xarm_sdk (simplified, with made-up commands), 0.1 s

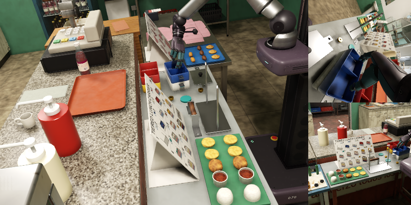R 554 -180 138, 39 5 -92, -11 99 0, 89, tips 15 -6 124, 23 96 126, 6 99 125, -10 40 66, -22 39 60. Base. Camera 688 1254 872, 1 -83 -56, -99 7 -13
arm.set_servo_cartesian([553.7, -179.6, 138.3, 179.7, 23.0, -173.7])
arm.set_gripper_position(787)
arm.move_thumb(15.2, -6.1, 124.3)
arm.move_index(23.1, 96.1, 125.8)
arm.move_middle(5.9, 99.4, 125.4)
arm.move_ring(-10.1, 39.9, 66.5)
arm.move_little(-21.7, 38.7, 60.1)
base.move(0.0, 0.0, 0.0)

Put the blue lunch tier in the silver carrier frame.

arm.set_servo_cartesian([554.0, -180.0, 128.9, 179.7, 23.0, -173.7])
arm.set_gripper_position(612)
arm.move_thumb(15.2, 6.5, 124.5)
arm.move_index(24.1, 85.5, 125.5)
arm.move_middle(5.9, 88.0, 125.4)
arm.move_ring(-10.2, 39.9, 66.4)
arm.move_little(-21.5, 39.2, 59.7)
base.move(0.2, -0.2, 0.0)
